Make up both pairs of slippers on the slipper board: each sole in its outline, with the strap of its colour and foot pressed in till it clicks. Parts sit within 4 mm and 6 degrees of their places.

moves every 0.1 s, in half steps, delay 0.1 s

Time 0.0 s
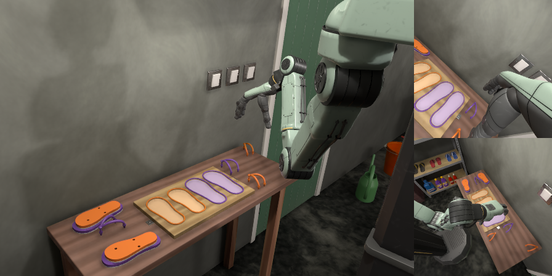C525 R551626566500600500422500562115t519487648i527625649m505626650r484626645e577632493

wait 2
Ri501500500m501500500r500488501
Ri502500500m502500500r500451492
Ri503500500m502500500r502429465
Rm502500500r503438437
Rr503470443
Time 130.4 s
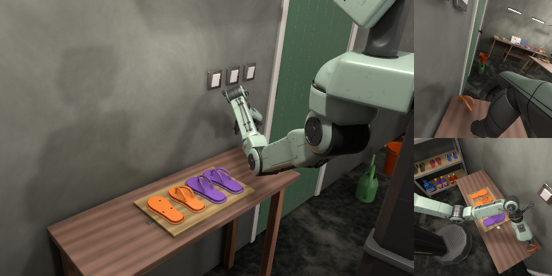C525 R553664622487595527588499547062t519516649i531597650m508597650r487549580e556642512

R498542499e501542498
R500540500e500542500
R500538500e500542500
R500532500e500540503
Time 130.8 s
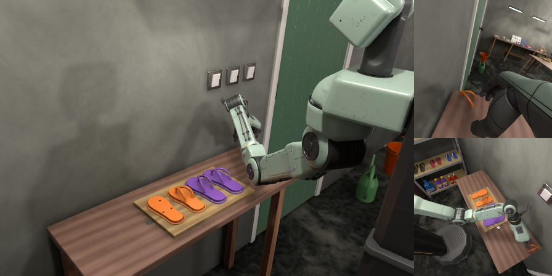C525 R552673622487595527588499547062t519516649i531597650m508597650r487549580e556651512

R500518500e500526503
hold
hold
hold
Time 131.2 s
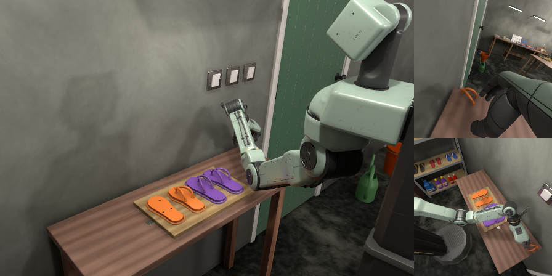C525 R552676622487595527588499547062t519516649i531597650m508597650r487549580e556657512

hold
hold
R505502509
R512502523500502500500
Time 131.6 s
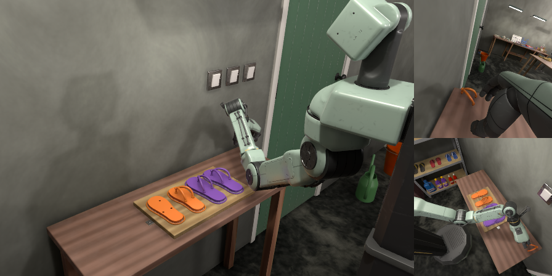C525 R553677622487595527588499547062t519516649i531597650m508597650r487549580e556657512

R523504548502506501500
R531506562502510501500
R531510562503510500500
R528516554503508500500
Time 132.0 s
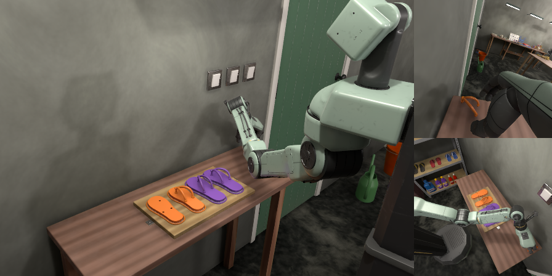C525 R558678633488595528591499542062t519516649i531597650m508597650r487549580e557649519

R523520545503506500500
R514522527503504500500
R507522511
R500516503500502500500
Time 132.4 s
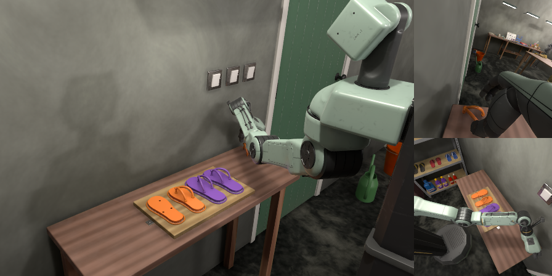C525 R562683641489595529592498539062t519516649i531597650m508597650r487549580e558638525

R499506502
R500502500
hold
hold
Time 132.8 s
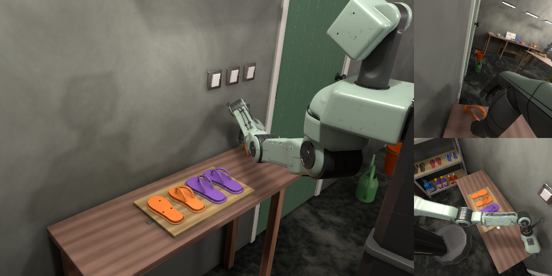C525 R562684642490595529592498538062t519516649i531597650m508597650r487549580e558637526

hold
R498512499
R500526500
R501532498
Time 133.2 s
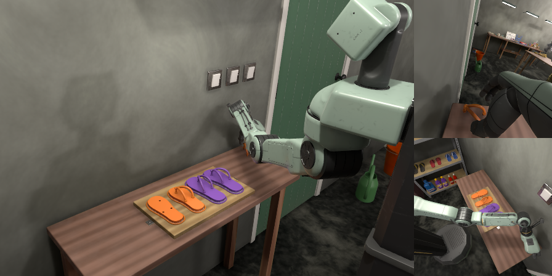C525 R562686642490595529592498538062t519516649i531597650m508597650r487549580e558637525

R500528500
R501520498
R500508500
hold
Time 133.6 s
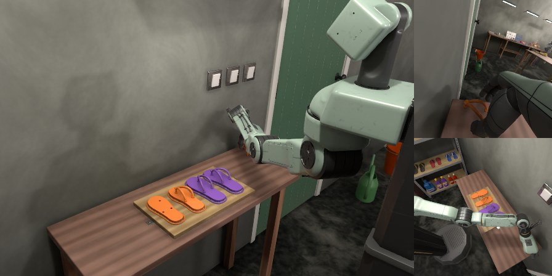C525 R562691642490595529592498538062t519516649i531597650m508597650r487549580e559638525

hold
R500500500
hold
Rt500504500i500498500m500498500
Rt500507500i500495500m500495500
hold
Rt500505500i500495500m500495500
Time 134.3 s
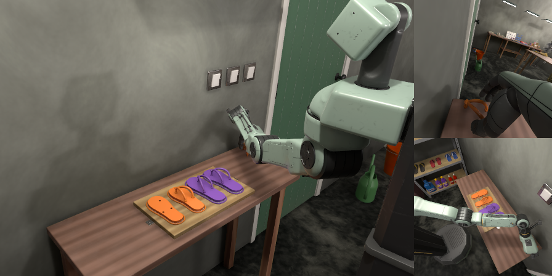C525 R562692642490595529592498538057t520519649i531595650m508595650r487549580e559638525

Rt500504500i500494500m500495500
Rt500504500i500494500m500495500
Rt500504500i500494500m500495500
Rt500504500i500494500m500495500
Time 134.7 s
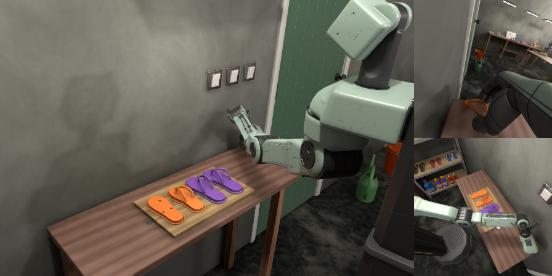C525 R562692642490595529592498538045t520524649i531588650m508588650r487549580e559638525

Rt500504500i500494500m500495500
Rt500499500i500494500m500501500
Rt500504499i500498499m500498499
Rt500511498i499496499m500495499r500500498
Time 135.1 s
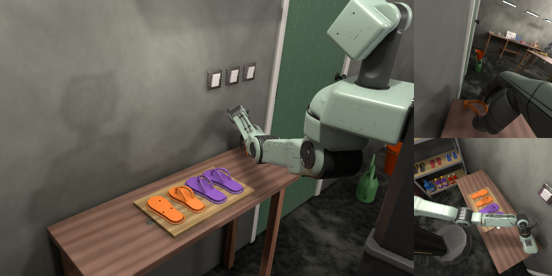C525 R562692642490595529592498538039t520525649i531582651m508585650r487549580e559638525

Rt501519496i499494498m500492498r500500496
Rt501514497m500494498
R500498500i499493498m500493498r500500496
R500490500t501513498r500500497
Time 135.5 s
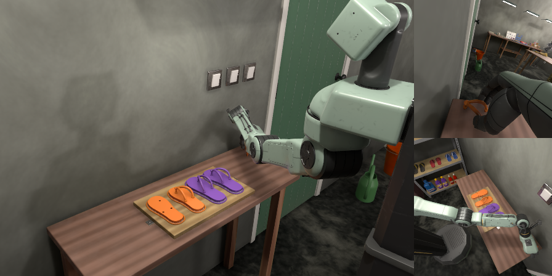C525 R562692642490595529592498538037t519528649i531582650m508585650r487549576e559638525

R500480500i499493498r500500497
R498470499t502514498r500501497
R500464500t502515497m500493498r500501497
R500468500i499493499r500501497
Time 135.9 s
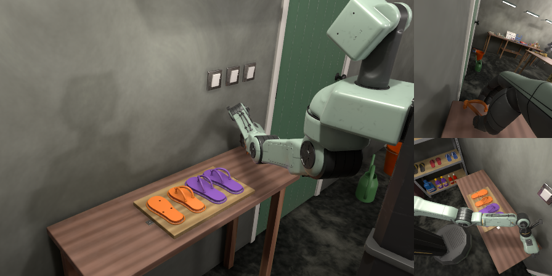C525 R562688642490595529592498538037t519527649i531581650m508585650r487549573e558638525

R500478500t502516497m500492498r500501497
R500490500i499492499r500501497
Ri499491498r500501498
Rt502516496r500501498
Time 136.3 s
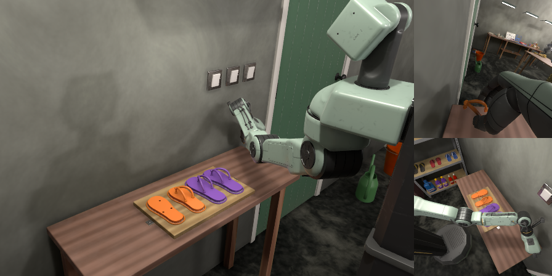C525 R562683642490595529592498538037t520528649i531582650m508585650r487550569e558637525

Rm500491497
R498498499t502517496
R492494491
R485490480
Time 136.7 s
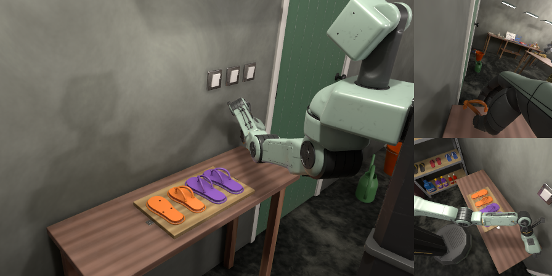C525 R562683642490595529592498538036t520528649i531581650m508585650r487551567e558637525

R474482463t502518496m499491497
R462472445500498500500i499490497
R453466435
R448462428498498499500
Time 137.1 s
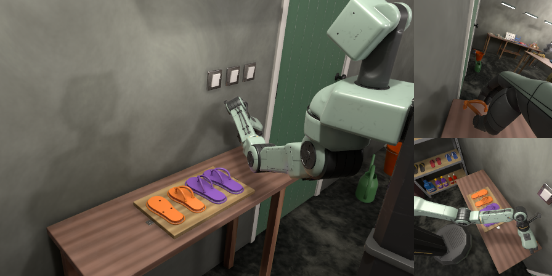C525 R557679634489595529592498539036t520528649i531581650m508585650r487551567e556646520

R445464426498498499500
R445466426498496499500
R450478432
R459490443
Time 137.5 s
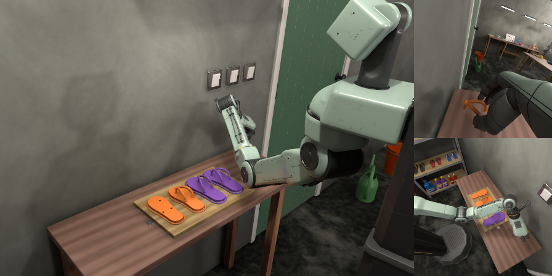C525 R545671618489595529591498541036t519528649i531581650m508584650r487551567e550656511

R475502464
R489510485
R497508497
hold
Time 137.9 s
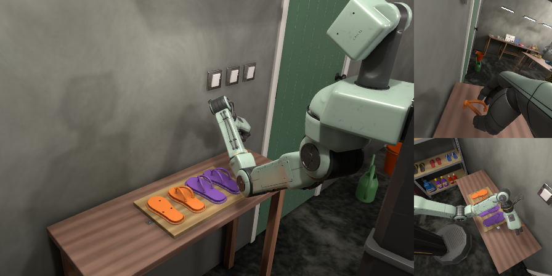C525 R539670609490595529591497541036t519528649i531581650m508584650r487551567e547660507

hold
hold
R500498500
R500492500e500492500
R500480500e500482500
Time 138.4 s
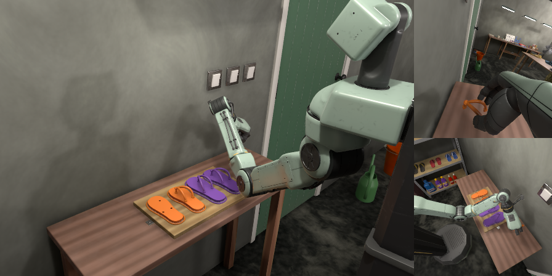C525 R539671609490595529591498541036t519528649i532581650m507584649r487551567e547660507

R500470500e500470500
R500462500t503518496e500462500
R500454500e500458500
R500450500e499456502
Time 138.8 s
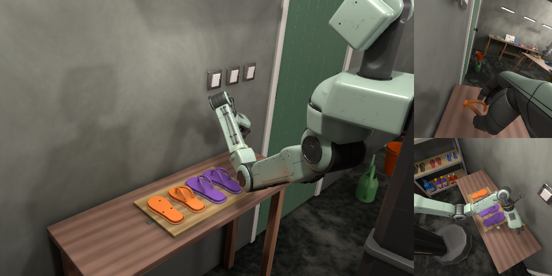C525 R539664609490595529591498541036t519528649i532581650m507584649r487551567e547654507

R500452500e499456502
R500456500e500458500
R500460500e500460500
R500462500e501462498
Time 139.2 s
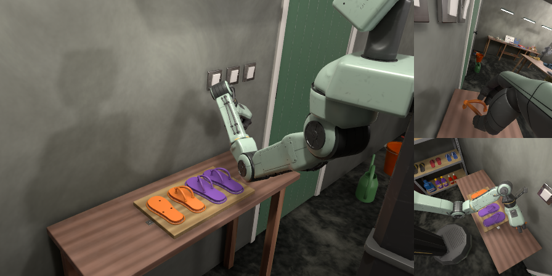C525 R539654609490595529591498541036t520528649i532581650m507584649r487551567e547644507

R498462499e501462498
R498458499e500460500
R500460500e500462500
R500462500e501464498
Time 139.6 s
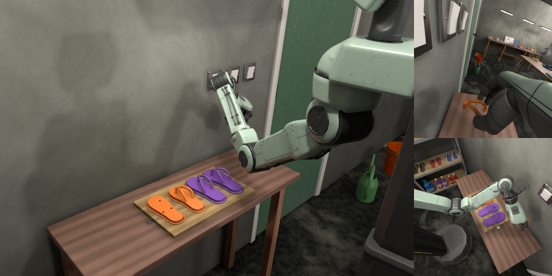C525 R539645609489595529591498541036t520528649i532581650m507584649r487551567e547635507

R500466500e501464498
R500462500e501462498
R501462498e501462498
R500460500e501462498
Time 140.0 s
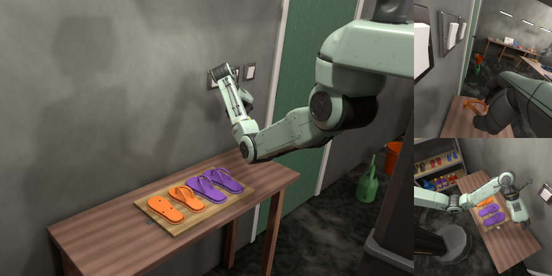C525 R539637609489595529591498541036t520528649i532581650m507584649r487551567e547627507

R500462500e500462500
R500462500e500462500
R500462500e501462498
R500460500e500460500
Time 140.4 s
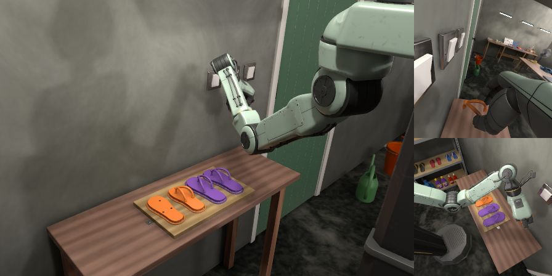C525 R539628609490595529591498541036t520528649i532581650m507584649r487551567e547618507

R500460500e501462498
R500462500e501462498
R500466500e503464497
R498476499e501468496
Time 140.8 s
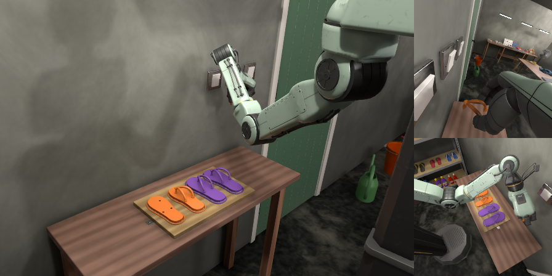C525 R539619609489595529591498541036t520528649i532581650m507584649r487551567e547609507

R498486499e501482496
hold
hold
hold
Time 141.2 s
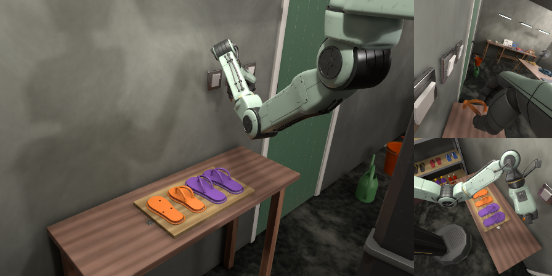C525 R539616609489595529591498541036t520528649i532581650m507584649r487551567e547605507

hold
hold
R495504491
R487512478
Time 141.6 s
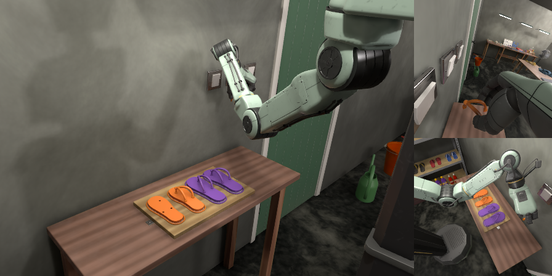C525 R539616609489595529591498541036t520528649i532581650m507584649r487551567e547605507

R471524460
R458534441500498500500
R448540431
R446544427500498500500
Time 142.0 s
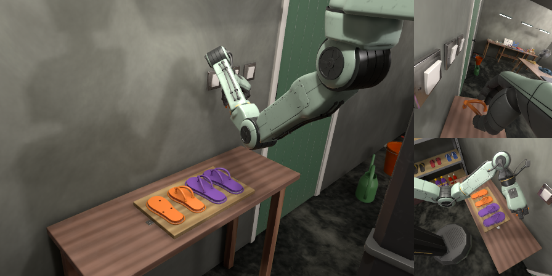C525 R532622599489595529591498542036t520528649i532581650m507584649r487551567e545611500

R446546424
R446546424498498499500t503518496i497490497m501492497
R446544427498496499500
R445546426
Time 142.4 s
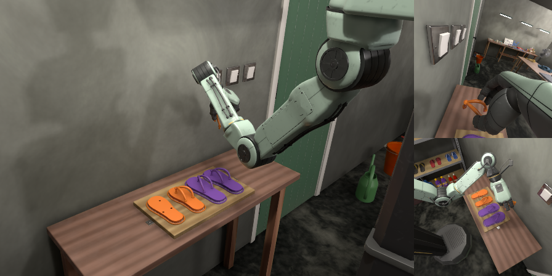C525 R519632582489595529590497543036t520528649i531581650m508584649r487551567e543619487

R446546424
R446544427497498500500
R446544427497496500500
R446546424
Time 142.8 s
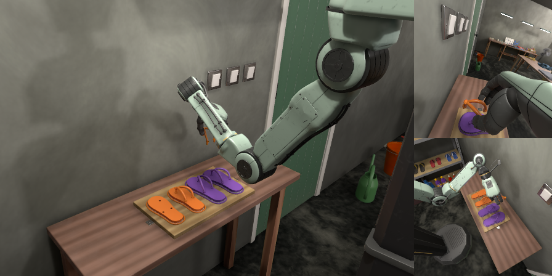C525 R507642566489595528589497545036t521527649i530581650m508584649r487551567e541625476

R446546424500498500500
R445544426500496500500
R445546426
R445546426
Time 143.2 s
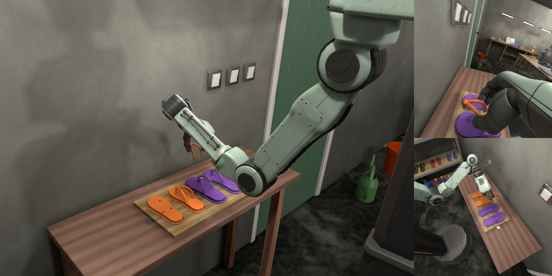C525 R495652549489595528588497547036t521527649i530581650m508584649r487551567e540629465

R448544425497498500500
R448544425497496500500
R446544427
R446546427500498500500
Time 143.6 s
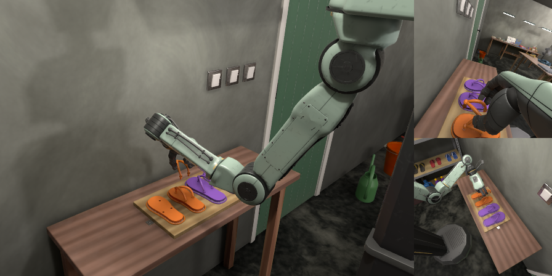C525 R483663532489595528588496548036t521527649i530581650m508584649r487551567e538630458

R445550428
R450554432
R464552449497498500500
R479548469t501519496i499490498
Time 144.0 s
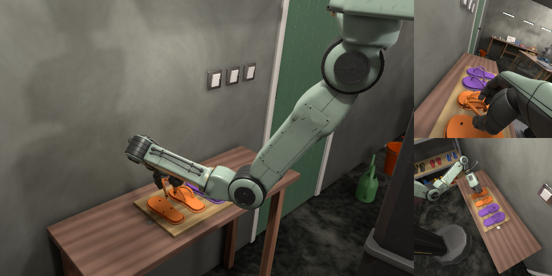C525 R472674517489595528587496549036t521527649i530581650m508584649r487551567e534630452

R490534487
R497516497
R500506500
hold
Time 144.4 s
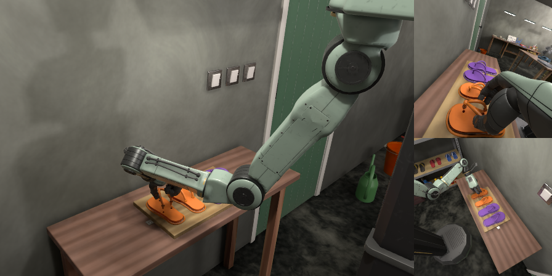C525 R470680514489595527587496549036t520528649i531582650m508584649r487551567e533629451

hold
hold
hold
R500508500
R500514500498502499500
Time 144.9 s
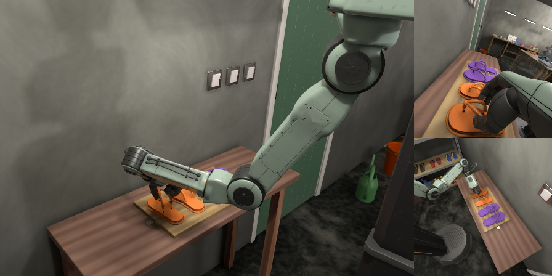C525 R470681514489596527587496549036t520528649i531582650m508584649r487551567e533629451

R500512500497502497500
R500510500497502497500
R500512500497502497500
R499512502
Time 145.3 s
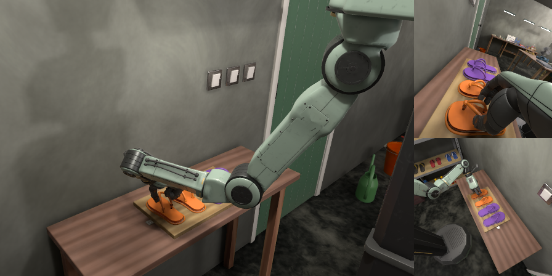C525 R470684514491596525588496548036t520528649i531582650m508584649r487551567e532628451

R500512500
R500512500
hold
R500502500
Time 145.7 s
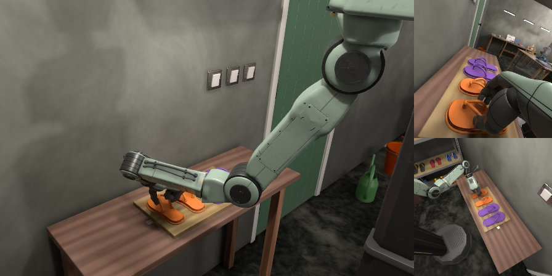C525 R470687514491596525588496548036t520528649i531582650m508584649r487551567e531628452

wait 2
Rt502514497i499492498m500494498
Rt500505499i500497499m500498499
Rt500499500i500501500m500501500
hold
Rt500499500i499501500m500501500
Ri500501500m500501500
Rt500497500i500503500m500503500
Rt500495500i500508500m500506500r500499504
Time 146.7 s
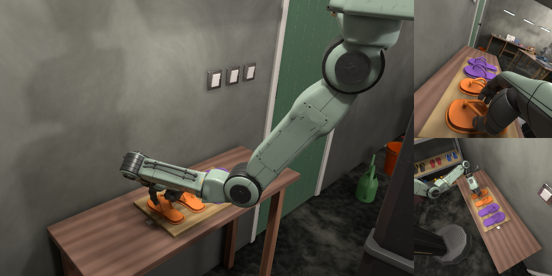C525 R470687514491596525588496548040t520525649i531584650m508586649r487551567e531628452

Ri500506500r500498506
Rt500498500m500503501r500499506
R500498500m500499501r500499507
R500486500499494502500t500501500r500499506
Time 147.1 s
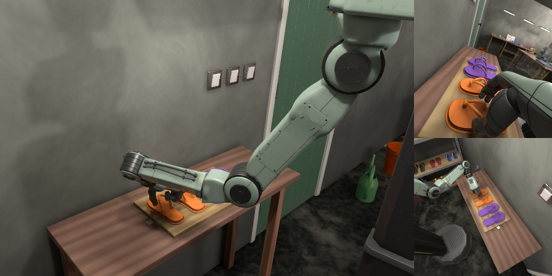C525 R470687514491596525588496548051t520521649i531590650m508591650r487550573e531628452

R500474500496488505500m500499500r500499506
R500476503496486505500
R500486503497488503500
hold
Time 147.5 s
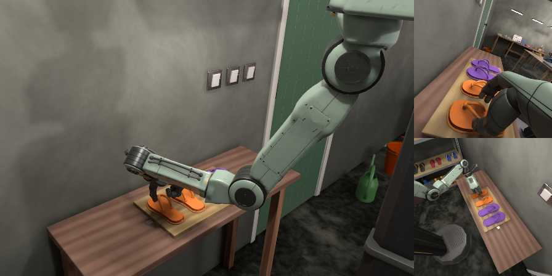C525 R470682514487597522584499555049t520522649i531590650m508590650r487549579e534630451

hold
hold
hold
R500498500
hold
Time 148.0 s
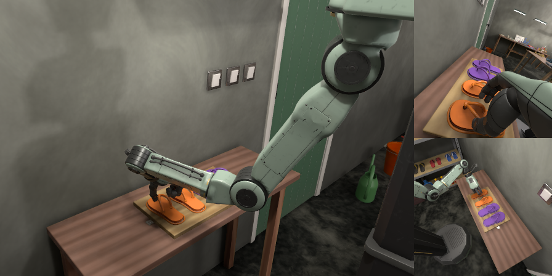C525 R470682514486597521583500556049t520522649i531590650m508590650r487549580e535630451

Rt500502500i500497500m500498500
Rt500505500i500494500m500494500
Rt500508500i500491500m500491500
Rt500511500i500489500m500489500
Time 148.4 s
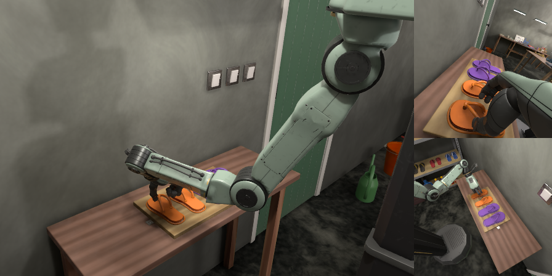C525 R470682514486597521583500556045t520524649i531588650m508588650r487549580e535630451

Rt500511500i500489500m500489500
Rt500510500i500489500m500489500
Rt500510500i500494500m500494500
Rt499503500i500494500m500494500
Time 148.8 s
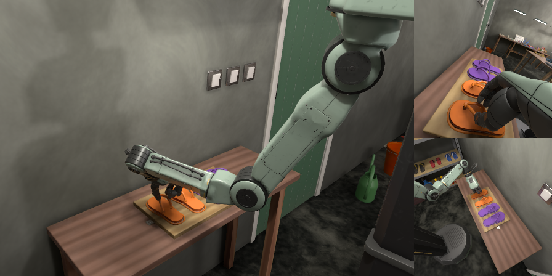C525 R470682514486597521583500556020t520536649i531575650m508575650r487549580e535630451

Rt499504500
Rt500504499i499496499m500497499
R500502500t502517494i498491496m499492496r500500497
R500508500t500501500i500500499m500500499r500499500
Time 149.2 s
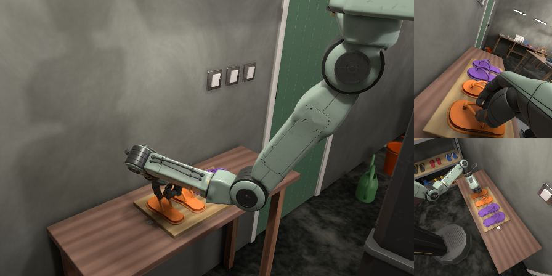C525 R470682514486597521583500556008t519542649i531569650m508569650r487549580e535630451

R500516500i501502501m500502501r500500501
R500522500t499493503r500500502
R500526500t500495502m500501501
R500530500t501502499i500501500m500496498r500500498
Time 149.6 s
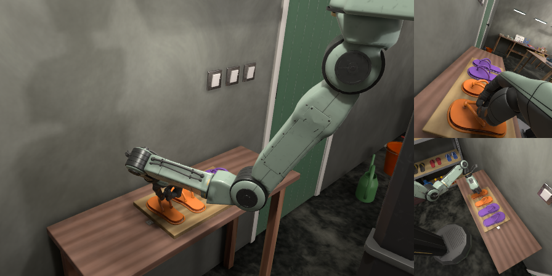C525 R470684514486597522583499556000t520550646i530564648m508569649r487548580e535630451

R497534500t501506498i499499500m499494498r500500496
Rt501502500i500501501m500497499
R499524504t501498501i500503501m500499500r500500496
R500510503t501496502i501504501m500501500r500500497
